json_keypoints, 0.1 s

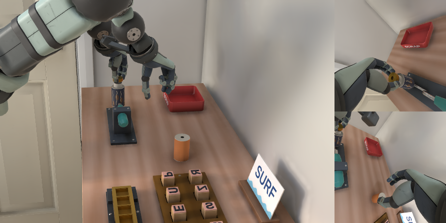R 455 -190 992, 0 0 -100, 98 18 0, 45, tips 13 10 104, 20 68 105, 5 68 105, -9 34 55. L 477 60 938, 0 0 -100, -75 -67 0, 23, tips 13 -23 104, 20 -57 105, 5 -59 104, -8 -35 48. Base. Camera -70 -1038 1415, 50 75 -43, 84 -54 3
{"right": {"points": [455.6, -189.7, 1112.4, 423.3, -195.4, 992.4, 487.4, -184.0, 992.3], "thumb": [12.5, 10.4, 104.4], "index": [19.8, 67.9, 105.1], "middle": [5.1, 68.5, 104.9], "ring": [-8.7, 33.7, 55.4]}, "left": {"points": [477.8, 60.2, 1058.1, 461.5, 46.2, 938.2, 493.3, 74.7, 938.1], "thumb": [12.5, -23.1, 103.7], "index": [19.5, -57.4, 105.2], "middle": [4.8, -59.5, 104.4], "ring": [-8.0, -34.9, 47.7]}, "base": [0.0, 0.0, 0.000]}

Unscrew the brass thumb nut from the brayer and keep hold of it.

{"right": {"points": [455.9, -188.5, 1112.5, 423.8, -194.2, 992.6, 487.7, -182.8, 992.5], "thumb": [12.7, 10.3, 104.4], "index": [19.7, 68.0, 105.1], "middle": [5.1, 67.9, 104.8], "ring": [-8.5, 33.7, 55.7]}, "left": {"points": [478.9, 61.3, 1058.4, 465.2, 44.8, 938.4, 491.5, 78.4, 938.4], "thumb": [13.6, -23.0, 103.8], "index": [19.5, -58.2, 105.1], "middle": [4.8, -59.9, 104.0], "ring": [-8.0, -34.9, 47.6]}, "base": [-0.1, -0.1, 0.000]}
